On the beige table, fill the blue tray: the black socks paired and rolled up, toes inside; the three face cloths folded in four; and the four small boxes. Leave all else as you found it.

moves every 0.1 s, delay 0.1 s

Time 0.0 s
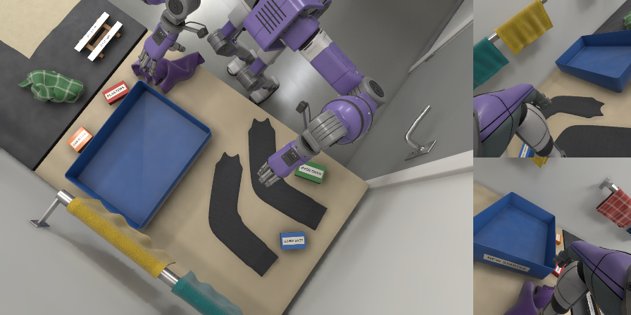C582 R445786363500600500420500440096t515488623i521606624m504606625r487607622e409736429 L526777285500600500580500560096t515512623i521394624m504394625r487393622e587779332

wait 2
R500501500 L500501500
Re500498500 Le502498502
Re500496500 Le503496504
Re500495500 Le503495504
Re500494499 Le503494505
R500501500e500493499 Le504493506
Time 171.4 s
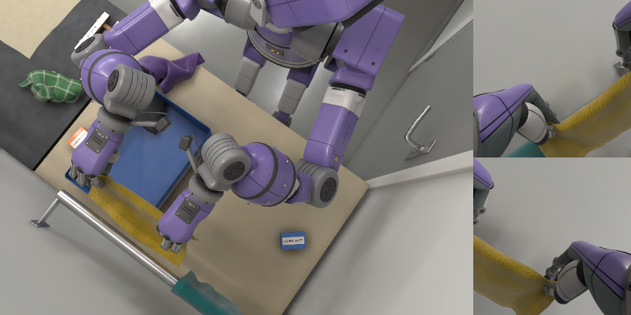C582 R427712270475590465446457427000t516540623i525553625m504554624r488558620e414732342 L465712243477592467554540574000t510458622i521448626m504442627r488448620e542732267

R528524504499500501500t503526488e496495505 L528525505497500502500
R526527497499500501500i497481491e500501499 L526527497498500502500
R524530493499500501500m501492496e506510493 L524529492
R523529491499499501500i497480491 L523528491499500501500
R522529492 L523529492
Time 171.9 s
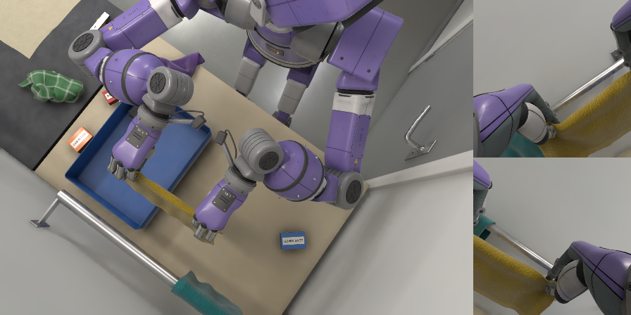C582 R442725272472588462447453429000t514541623i521554626m504554624r488558620e414732343 L480725244473588462552547572000t510457622i521448626m505442628r488448620e559745267

R523529492499500500500m500491496 L523530492499500501500
R521530491499500501500 L521530492e531525514
R519532491499500501500 L520532491499500500500e530525516
R516533491t504527487 L516533490499500500500e530520517
R513533490499500500500 L512533490499500501500e528516517
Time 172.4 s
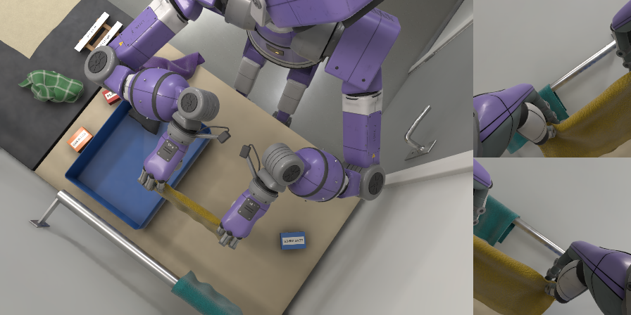C582 R454742267471587461448451430000t515540623i523554626m504554625r488558620e420742338 L492742240471587460551549571000t510457622i521448626m505442628r488448620e577759273

R510535490 L510535490
R507536490 L508536490
R506537490 L506536490
R505536490 L505536490
R504536490 L505537490
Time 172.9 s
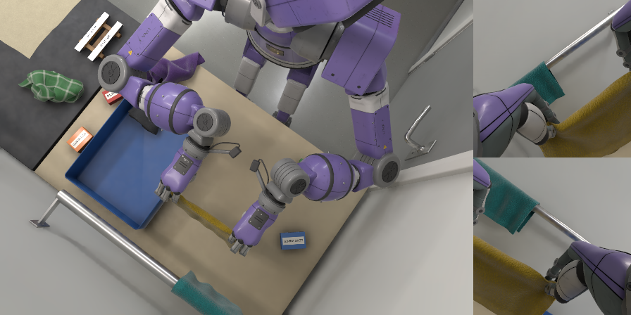C582 R458758262471587460448450430000t515540623i523554626m504554625r488558620e425752338 L496758235471587460551550570000t510457622i521448626m505442628r488448620e589766282

R505536489 L505537490
R505536490 L504536489
R504535490e508512502 L504535490
R503527492e505507500 L503527493
R502517495 L502517495
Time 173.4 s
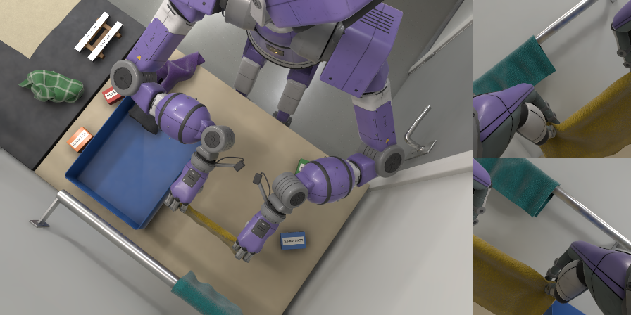C582 R461780256471587460448451430000t515540623i523554626m504554625r488558620e429760340 L499780229471587460551550570000t510457622i521448626m505442628r488448620e594772290

R501508498 L501508498
hold
L500500500
hold
hold
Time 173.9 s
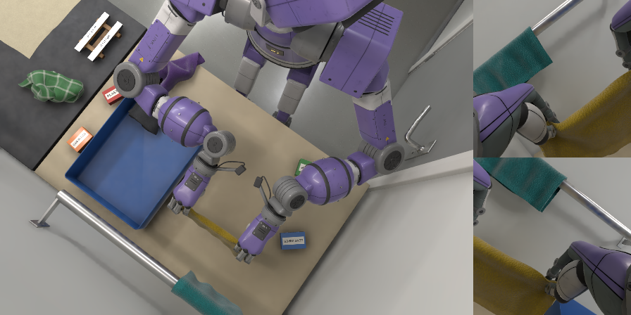C582 R462785255471587460448450430000t515540623i523554626m504554625r488558620e430762340 L500785227471587460551550570000t510457622i521448626m505442628r488448620e595773291

hold
R500500501500500501500
hold
hold
hold
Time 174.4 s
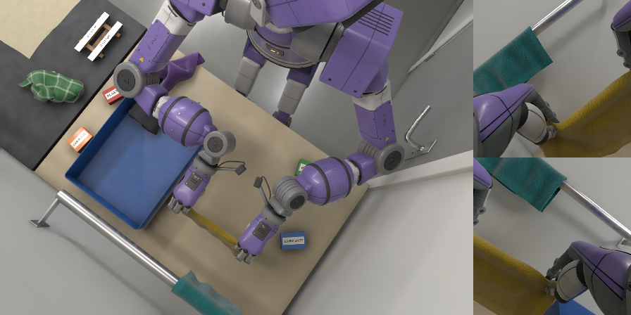C582 R462785255470587460449450430000t515540623i523554626m504554625r488558620e430762340 L500785227471587460551550570000t510457622i521448626m505442628r488448620e595773291

hold
hold
hold
hold
hold
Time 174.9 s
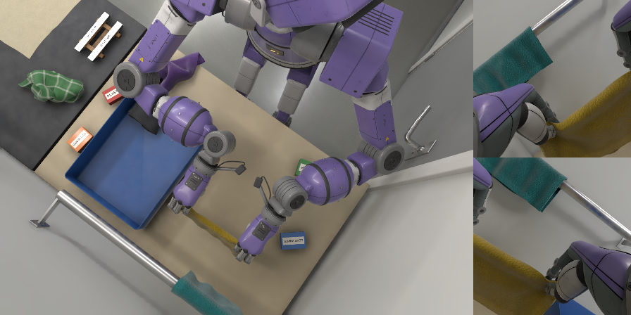C582 R462785255470587460449450430000t515540623i523554626m504554625r488558620e430762340 L500785227471587460551550570000t510457622i521448626m505442628r488448620e595773291

hold
hold
hold
Le495509508
Le487519516
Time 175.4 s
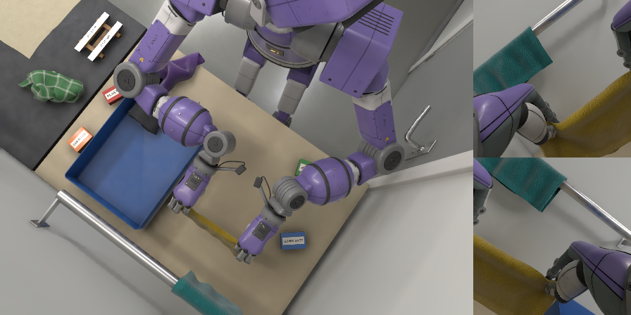C582 R462785255470587460449450430000t515540623i523554626m504554625r488558620e430762340 L500784227471587459551550570000t510457622i521448626m505442628r488448620e595773291

Le481524521
Le477525523
Le475523523
Le473520523
L500500500499500500500e480513516
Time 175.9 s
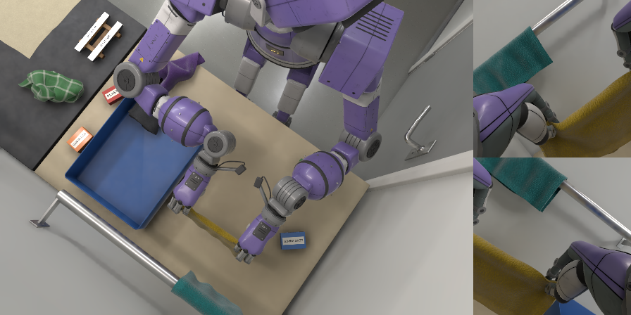C582 R462785255470587460449450430000t515540623i523554626m504554625r488558620e430762340 L500785227471587460551550570000t510457622i521448626m505442628r488448620e584784302

Le491506507
hold
hold
L500499500
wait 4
R500501499 L500501499
R502504496 L502504496
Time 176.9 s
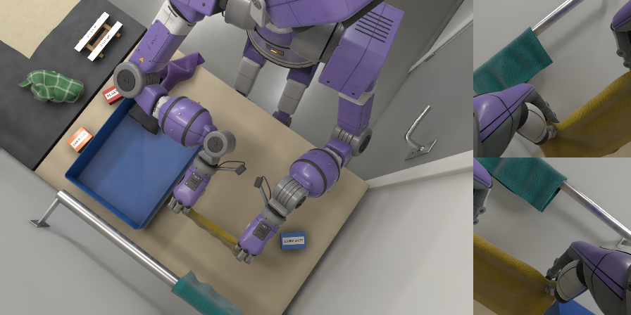C582 R462785255470587460449450430000t515540623i523554626m504554625r488558620e430762340 L500785227471586459551550570000t510457622i521448626m505442628r488448620e579788306

R505508492 L505507493
R508512490 L508512490
R509516491 L509517491
R509519497 L509520497
R508520504 L508520504
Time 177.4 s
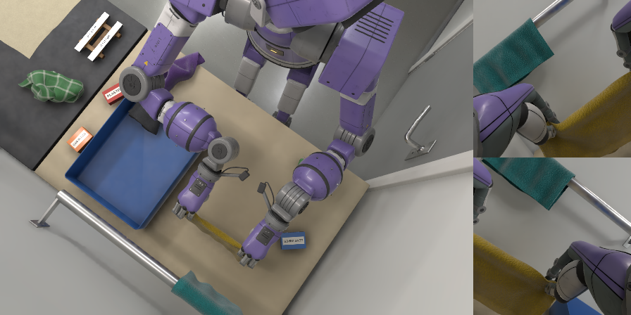C582 R465790251470587460449450430000t515540623i523554626m504554625r488558620e434764338 L503790224471586459551550570000t510457622i521448626m505442628r488448620e582788306

R507520509e504507505 L508520508
R507520510e503507506 L507520510
R507520510e504508506 L507520510
R508519510 L507519510
R509518511 L508519511
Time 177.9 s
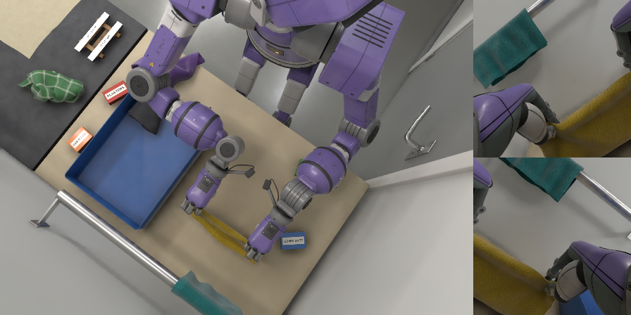C582 R469801255470587460449450430000t515540623i523554626m504554625r488558620e437769340 L507800227471586459551550570000t510457622i521448626m505442628r488448620e586789314

R509518512 L509518512
R509517513 L509517513
R510517514 L510516514
R510516514499500500500 L510515514
R510515514e505507505 L511515514
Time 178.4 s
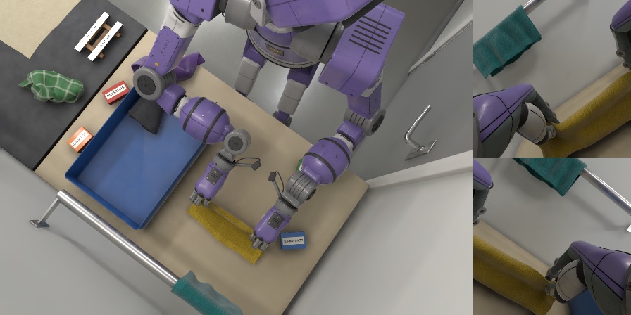C582 R474810262470587460449450430000t515540623i523554626m504554625r488558620e440774344 L512810234471586459551550570000t510457622i521448626m505442628r488448620e591791323

R511514515e505506504 L511514515
R511513515 L511514516499500501500
R511513516 L511514515
R511513515500500501500 L511513515
R509510511 L509509512
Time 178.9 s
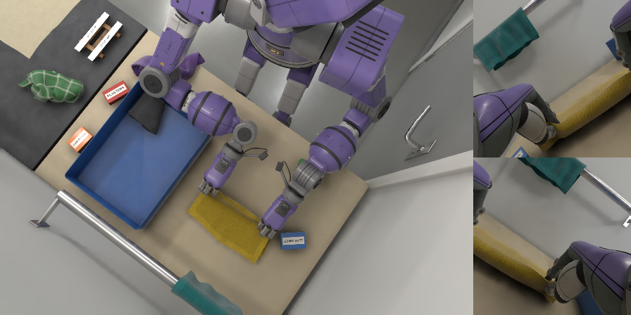C582 R480818270470586459449449431000t515540623i523554626m503554625r488558620e443778348 L518818242470586458550551569000t510457622i521448626m505442628r488448620e596791333

R506506507 L506506507
R503504504 L502504503
hold
hold
hold
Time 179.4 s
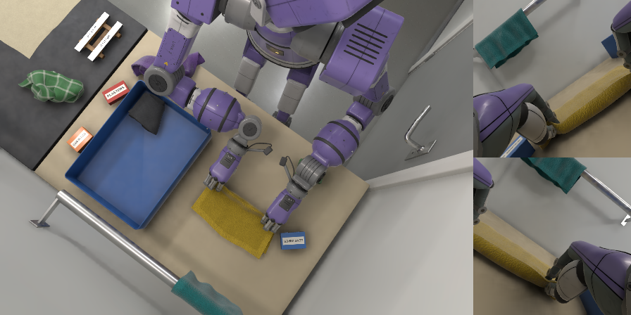C582 R482821273469586459449449431000t515540623i523554626m503554625r488558620e446781350 L520821246470586458550552569000t510457622i521448626m505442628r488448620e598790337

R501497502t503524489i497483493m501493497 L502498502t508477490i499516493m500513494r501500500
R502495503t502514495i497490496m501496498r499500501 L503496504t507487495i499509496m499509495r500499501
R503494505t500496500i497504499m500506500r499504502 L504494505t505505501i499494500m499499497r500491501
R505493507t499485501i496515500m500514500r499511501 L504492506t504516502i497483501m500489499r500489501
R505492506t501476501i498520499m500516499r500516501 L504491506t506525502i499474500m501484498r500485500
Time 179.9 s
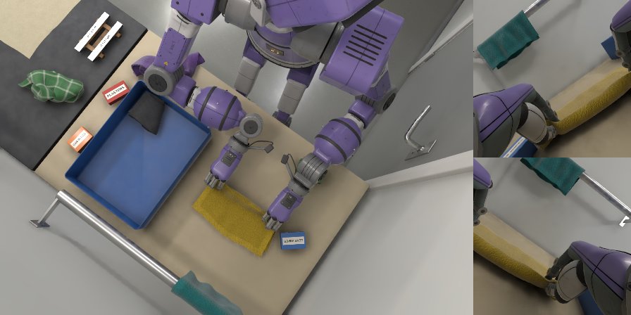C582 R483819275470586459449449431000t514541623i523555626m504556625r488559621e446781350 L521819247470586458550551569000t510458622i523447625m503441627r488445621e600789338

R503491504t501477501i498520499m500516500e498498497 L503491505t504525500i497479498m501485498
R501494502t500490500i499510499m500509500 L502494502t500512500i498491499m500492499r500490500
Rt500499500i500502500 Lt499502500i499500500r500493500
Li501503501
hold
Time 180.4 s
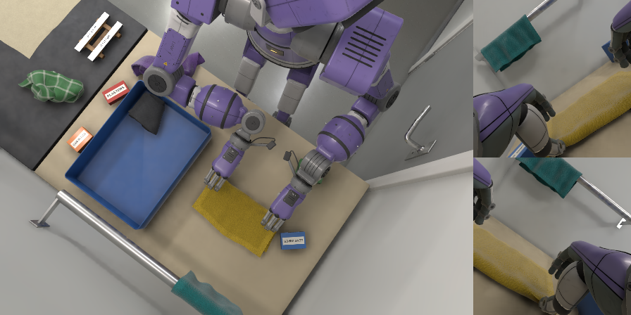C582 R485816277469586459449449431042t515518624i521575625m504575625r488575622e445780349 L523816249470586458550551569043t515483624i520424625m504425625r488427621e602789339

R500499500m500499500 L500499500
R500493499501496499500 L500495500t500499500
R499486498503493498500 L500491499
R497481496506490497500 L500486498
R496478495507487496500 L500483497
R496478495507485497500e473478499 L501482496500499500500
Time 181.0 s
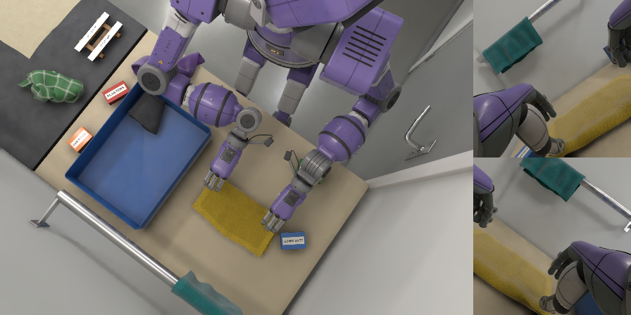C582 R484811276475588460455453424040t515519624i521574625m504574625r488575622e440777349 L523812249470586458550551569040t515481624i521426626m504425625r488426621e602788338

R495482496507485498500e474477499 L501484496
R495488496506485499500e476479502 L501489497499499500500
R494493496505485500500e478480505 L501492497
R494498496504485501500 L500494497500499500500
R493501495504484502500 L500494497500498500500
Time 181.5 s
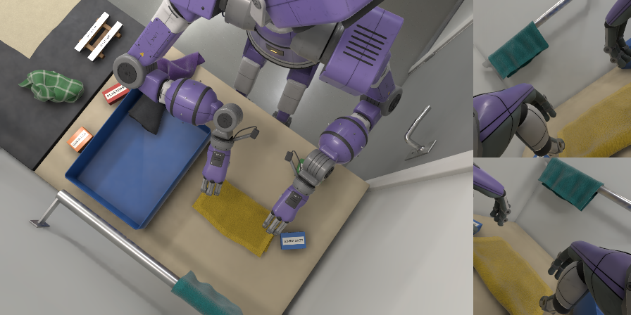C582 R482803274488593466477464409040t515519624i521574625m504574625r488575622e427766350 L523805247470585457549552570040t515481624i521426626m504425625r488426621e602788336

R492503495504484502500 L501495497
R492503496504484502500 L501495497499498501500
R494503496504485502500 L501495497
R494503495504485502500 L501494498500499500500
R493502495504485502500 L501494497500498500500
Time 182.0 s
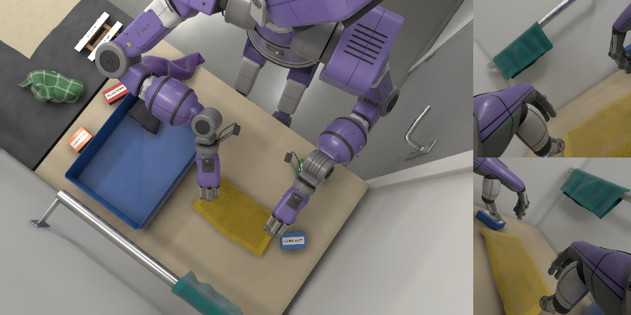C582 R479804272494595471506471404040t515519624i521574625m504574625r488575622e419757353 L524802245471585456547553571040t515481624i521426626m504425625r488426621e601789335

R492502496504484502500e489477497 L500494497
R493503496504484502500 L500495497500498500500
R493502495505484502500 L501495496499498500500
R494502495505485502500 L501495496499498500500
R493502495504485502500 L501494497
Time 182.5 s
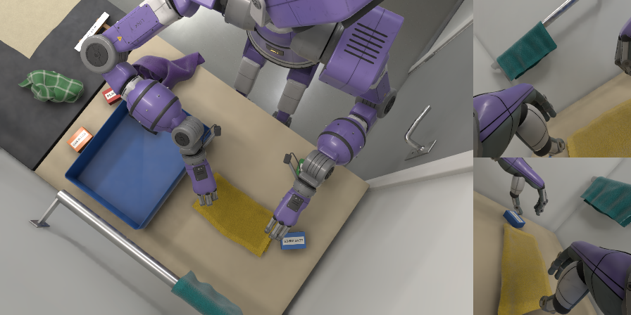C582 R476806270497597476532478408040t515519624i521574625m504574625r488575622e413745351 L524799244472585455545553572040t515481624i521426626m504425625r488426621e599790335

R494503496504484502500 L501494497500498501500
R494503496504484502500 L501494497
R494503496504484502500 L501495497500498500500
R494502496504485502500 L501495496499498500500
R494502496504487502500 L500495497
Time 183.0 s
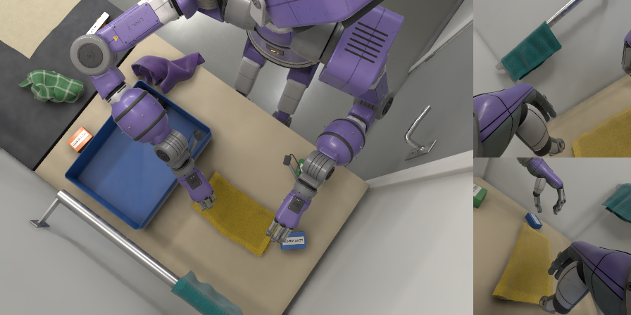C582 R472807267499599484561488422040t515519624i521574625m504574625r488575622e413731344 L525796242473584453542554573040t515481624i521426626m504425625r488426621e597790334

R493501496504489502500e513469478 L501496498500499500500
R494501495503490502500e509486487 L501497498500499500500
R497502497502492501500e502504497 L500498498500499500500
R499501499502493501500 L500498499
R499500500
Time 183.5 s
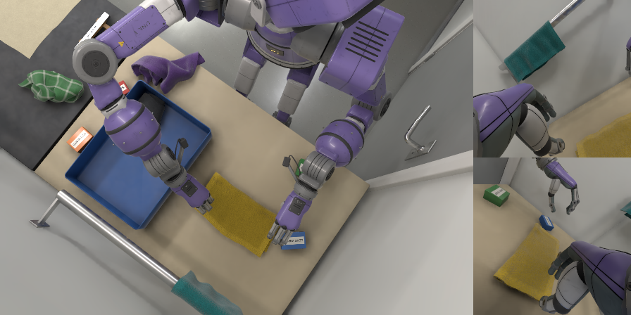C582 R469808265499599489576494435040t515519624i521574625m504574625r488575622e417720336 L525794240474584452540554574040t515481624i521426626m504425625r488426621e596791333

hold
hold
hold
hold
R501500501e497510505
Re495520510
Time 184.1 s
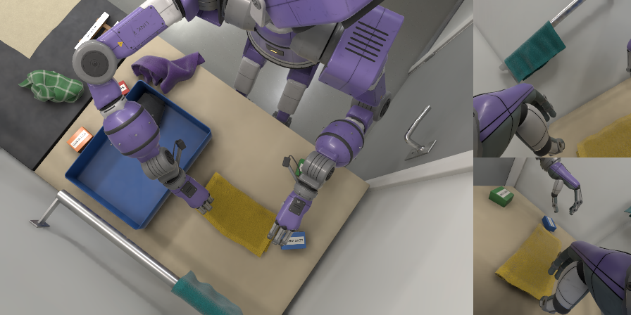C582 R469808265499599490578495438040t515519624i521574625m504574625r488575622e417722336 L525793240474584452540554574040t515481624i521426626m504425625r488426621e596791332

Re495525512
Re497525512
R500501500e498526512
Re500526511
Re501527511
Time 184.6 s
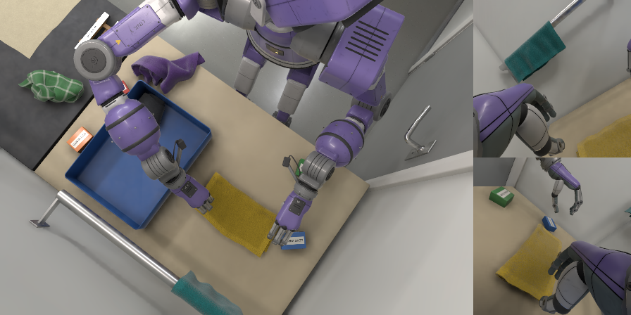C582 R469808265498600490578495438040t515519624i521574625m504574625r488575622e415734342 L525793240474584452540554574040t515481624i521426626m504425625r488426621e596790333

Re503526510
Re504523509
hold
hold
hold
